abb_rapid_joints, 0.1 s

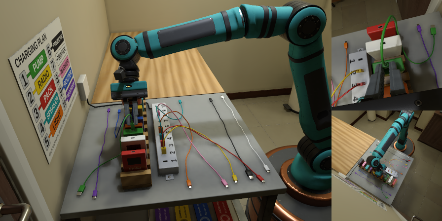R joints 2 17 83 36 83 82, 831 105 953, 0 59 -81, 100 1 0, 11. Base. Camera 774 774 1399, -6 -85 -53, -99 10 -4
MoveAbsJ [1.9,17.3,83.2,36.2,82.6,81.8], vmax, fine, tool0;
g_MoveTo 10.9;
Set_base [0.0,0.0,0.0];

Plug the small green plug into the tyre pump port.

MoveAbsJ [1.8,17.5,84.0,36.4,81.9,81.3], vmax, fine, tool0;
g_MoveTo 0.0;
Set_base [0.1,0.1,0.0];
